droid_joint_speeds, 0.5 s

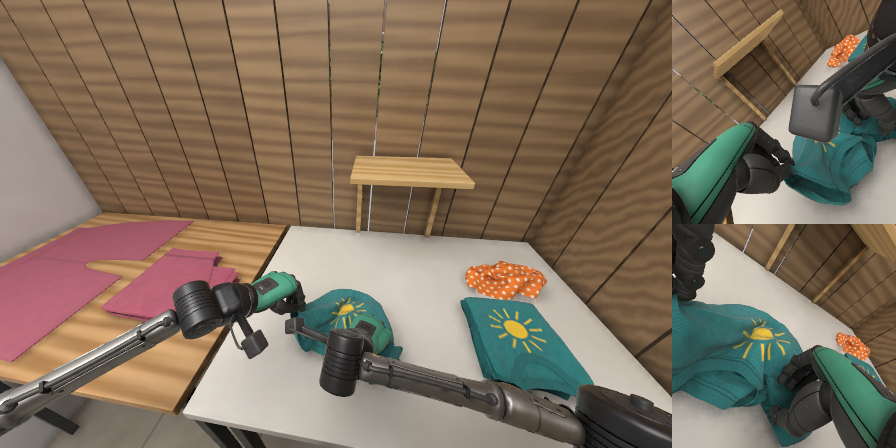R joints 54 20 -82 112 8 -107 98, 413 7 839, 9 -3 -100, 94 -34 10, 29, tips 15 25 124, 21 69 125, 4 68 125, -12 69 122, -28 70 109. L joints 7 61 -20 133 38 -45 23, 442 159 909, 26 -15 -95, -82 48 -30, 0, tips 15 -50 122, 21 -57 127, 2 -49 126, -12 -47 122, -27 -49 109. Torso joints 267. Base. Camera 136 14 1342, 83 13 -54, 15 -99 -2

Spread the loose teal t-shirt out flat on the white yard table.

[-0.05, -0.01, -0.05, -0.07, -0.06, 0.07, 0.03, 0.70, 0.000, 0.000, 0.000, 0.000, 0.000, 0.000, 0.000, 0.000, 0.000, 0.000, 0.000, 0.000, 0.000, 0.000, 0.000, 0.00, 0.00, 0.00, 0.00, 0.00, 0.00, 0.00, 1.00, 0.000, 0.000, 0.000, 0.000, 0.000, 0.000, 0.000, 0.000, 0.000, 0.000, 0.000, 0.000, 0.000, 0.000, 0.000, 0.000, 0.000, 0.000, 0.000]
